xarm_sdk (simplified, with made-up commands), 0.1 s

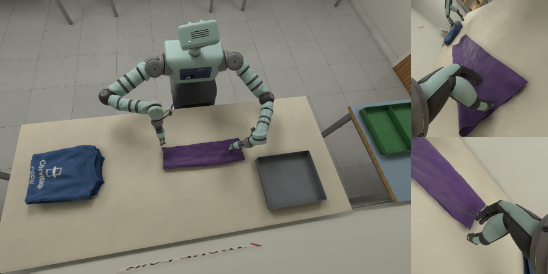R 466 -234 82, 0 0 -100, 100 0 0, 34, tips 13 16 105, 18 63 105, 4 63 105. L 557 195 14, 0 -2 -100, -1 100 -2, 49, tips 13 -8 104, 18 -70 105, 3 -70 105. Base. Camera 955 -130 1202, -39 12 -92, 15 99 6
right.set_servo_cartesian([465.5, -234.4, 82.0, 179.9, -0.1, 90.2])
right.set_gripper_position(358)
right.move_thumb(12.8, 16.0, 104.6)
right.move_index(17.7, 62.5, 105.2)
right.move_middle(3.5, 62.7, 105.4)
left.set_servo_cartesian([557.3, 195.3, 13.9, -178.7, 0.1, -179.7])
left.set_gripper_position(522)
left.move_thumb(12.7, -7.9, 104.4)
left.move_index(18.1, -69.8, 105.2)
left.move_middle(3.1, -70.2, 105.3)
base.move(0.0, 0.0, 0.0)

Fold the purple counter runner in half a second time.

right.set_servo_cartesian([465.8, -234.0, 82.0, 179.9, 0.0, 90.2])
right.set_gripper_position(361)
right.move_thumb(12.2, 16.6, 104.6)
right.move_index(17.7, 62.1, 105.2)
right.move_middle(3.6, 62.8, 105.3)
left.set_servo_cartesian([557.3, 194.6, 11.6, -178.8, 0.1, -179.7])
left.set_gripper_position(446)
left.move_thumb(12.6, -13.4, 104.5)
left.move_index(18.1, -67.1, 105.2)
left.move_middle(3.1, -67.8, 105.3)
base.move(-0.1, 0.1, 0.0)
